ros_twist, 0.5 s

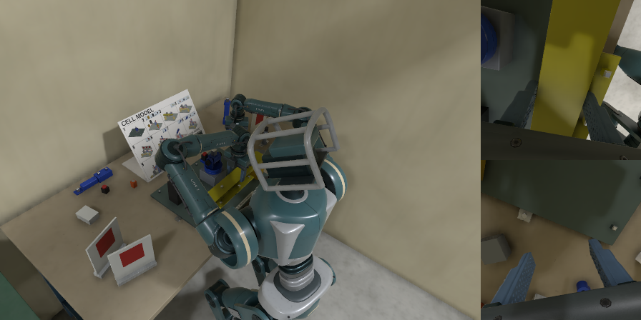R 580 -229 115, 0 0 -100, 62 78 0, 68. L 346 -49 146, 0 0 -100, -97 -26 0, 56. Base. Camera -337 567 1029, 55 -51 -65, -62 -78 9

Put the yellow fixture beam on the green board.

right_twist: {linear: {x: 0.000, y: 0.000, z: 0.000}, angular: {x: 0.00, y: 0.00, z: 0.00}}
right_gripper: {position: 0.068}
left_twist: {linear: {x: 0.005, y: -0.002, z: -0.021}, angular: {x: 0.01, y: 0.01, z: 0.00}}
left_gripper: {position: 0.051}
cmd_vel: {linear: {x: 0.000, y: 0.000}, angular: {z: 0.000}}
